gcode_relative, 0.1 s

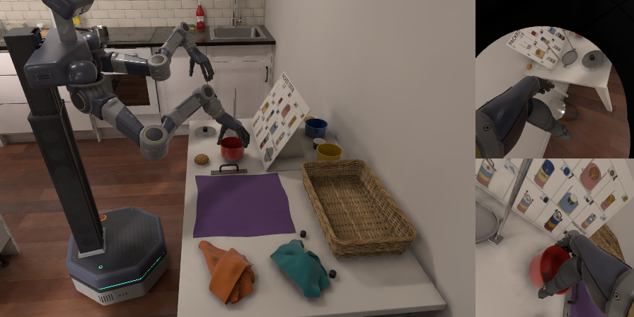R 588 -270 903, -4 -10 -99, 94 -34 0, 96, tips 16 -11 123, 21 102 125, 4 102 125, -13 101 122, -28 96 106. L 559 221 1023, 0 0 -100, -58 82 0, 96, tips 15 12 123, 21 -106 124, 4 -106 125, -13 -107 122, -28 -104 102. Base. Camera 245 -1392 1604, 26 79 -55, 95 -31 0

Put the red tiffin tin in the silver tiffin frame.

T1 G91 G1 X-6.1 Y6.1 Z8.9 A0.0 B0.0 C0.0 S84.0
